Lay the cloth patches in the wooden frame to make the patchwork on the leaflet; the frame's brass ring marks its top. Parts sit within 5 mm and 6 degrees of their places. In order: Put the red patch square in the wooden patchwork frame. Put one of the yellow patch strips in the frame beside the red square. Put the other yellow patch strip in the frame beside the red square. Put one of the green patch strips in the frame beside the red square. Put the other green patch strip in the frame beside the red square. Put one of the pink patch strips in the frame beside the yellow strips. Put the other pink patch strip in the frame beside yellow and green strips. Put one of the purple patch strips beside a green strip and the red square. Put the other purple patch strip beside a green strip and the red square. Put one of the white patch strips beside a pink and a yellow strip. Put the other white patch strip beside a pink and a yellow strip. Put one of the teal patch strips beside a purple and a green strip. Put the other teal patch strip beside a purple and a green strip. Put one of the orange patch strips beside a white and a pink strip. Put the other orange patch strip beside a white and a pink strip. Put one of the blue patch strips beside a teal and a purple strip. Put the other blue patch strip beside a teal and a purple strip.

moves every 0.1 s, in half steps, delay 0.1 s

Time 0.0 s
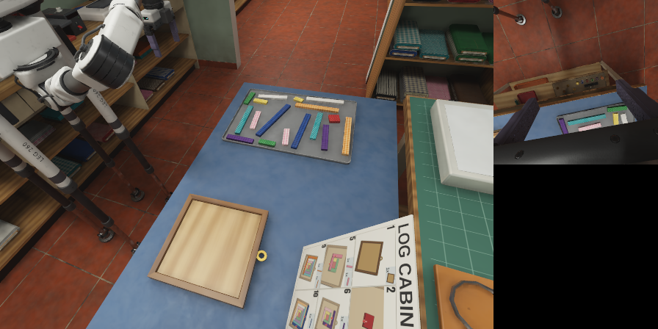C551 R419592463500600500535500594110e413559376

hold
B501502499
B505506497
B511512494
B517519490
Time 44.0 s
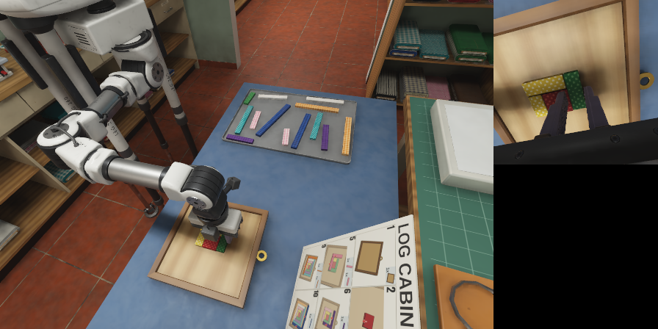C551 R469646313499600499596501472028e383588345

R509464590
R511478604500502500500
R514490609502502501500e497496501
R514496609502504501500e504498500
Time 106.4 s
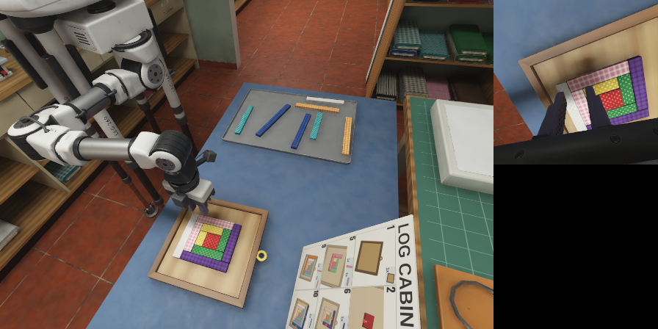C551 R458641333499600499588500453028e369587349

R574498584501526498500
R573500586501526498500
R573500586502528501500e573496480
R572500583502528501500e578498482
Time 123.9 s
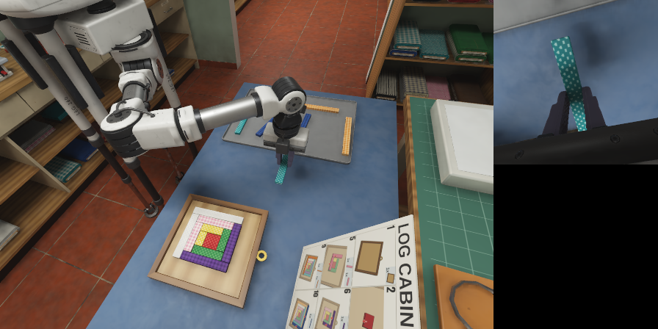C551 R510639356500600499595500468020e419584344

R443500407499498502500
R443500407499498502500
R443500407500498500500
R443500407500498500500
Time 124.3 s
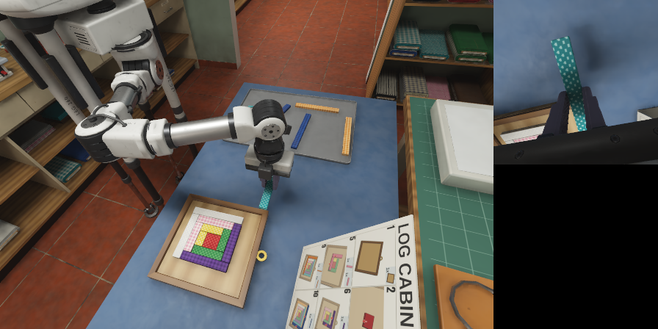C551 R496639334500600500595500470020e407585343

R441500407
R441502407499498502500
R444504410
R448506416498498499500
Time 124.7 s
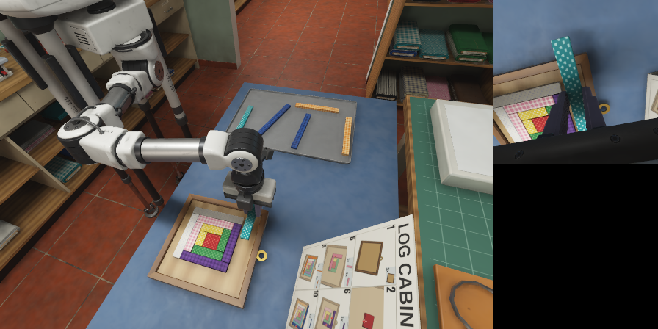C551 R485639317499600500596501471020e399585343

R456510432
R470514453
R485512474
R494506489
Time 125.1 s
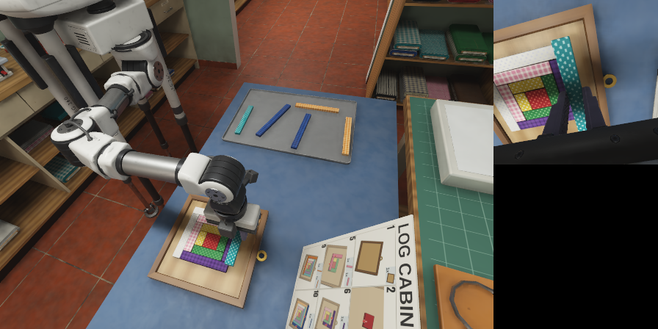C551 R479642306500600499596500472020e395587343

R499500497500500500500
hold
hold
R502512501
R503524499
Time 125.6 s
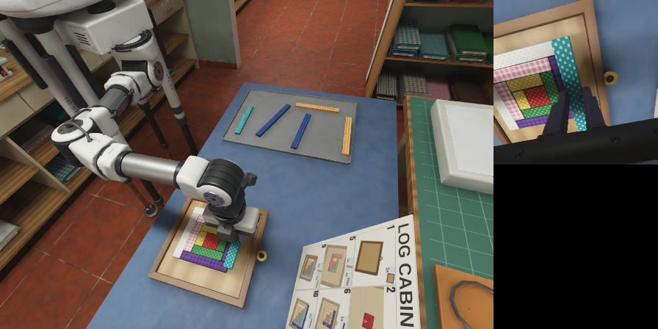C551 R479642306500600499596500472020e395587343

R503536499
R503540499
R502534501
R502522501
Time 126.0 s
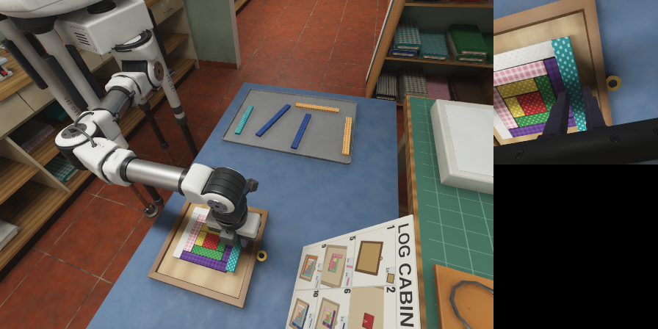C551 R479650306499600499596500472020e396591343

R499512502
R497506501
R496502500
R497500501502500501500
